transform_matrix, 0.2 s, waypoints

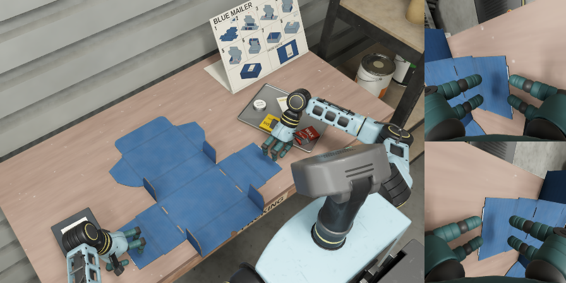R 446 -272 29, -10 49 -87, -17 85 50, 38, tips 19 -27 111, 19 27 111, -19 27 111, -19 -27 111. L 443 275 29, -9 -49 -87, 16 85 -50, 37, tips 19 26 111, 19 -26 111, -19 -26 111, -19 27 111. Base. Camera -116 428 1193, 50 -39 -78, -62 -79 0
right matrix: -0.980 -0.170 -0.100 0.446 -0.197 0.850 0.489 -0.272 0.002 0.499 -0.867 0.029; gripper: 0.038; thumb: 0.019 -0.027 0.111; index: 0.019 0.027 0.111; middle: -0.019 0.027 0.111; ring: -0.019 -0.027 0.111
left matrix: -0.983 0.160 -0.092 0.443 0.185 0.851 -0.491 0.275 -0.001 -0.500 -0.866 0.029; gripper: 0.037; thumb: 0.019 0.026 0.111; index: 0.019 -0.026 0.111; middle: -0.019 -0.026 0.111; ring: -0.019 0.027 0.111
base: 0.000 0.000 0.000

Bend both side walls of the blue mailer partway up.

right matrix: -0.980 -0.167 -0.105 0.448 -0.197 0.827 0.526 -0.273 -0.001 0.537 -0.844 0.019; thumb: 0.019 -0.028 0.111; ring: -0.019 -0.028 0.112
left matrix: -0.983 0.156 -0.099 0.444 0.185 0.827 -0.531 0.275 -0.001 -0.540 -0.842 0.019; thumb: 0.019 0.027 0.111; index: 0.019 -0.027 0.111; middle: -0.019 -0.027 0.111; ring: -0.019 0.028 0.112
